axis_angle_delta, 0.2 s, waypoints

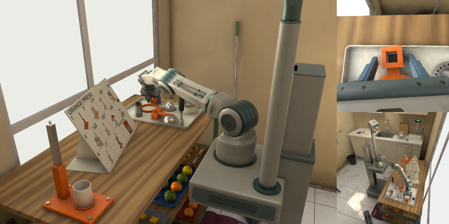R 665 -528 24, 6 -55 -83, -100 -8 -1, 64. Base. Camera -108 1010 702, 37 -84 -40, -92 -40 -1

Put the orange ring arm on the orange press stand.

position: 0.0 0.0 0.0
base: 0.0 0.0 0.0
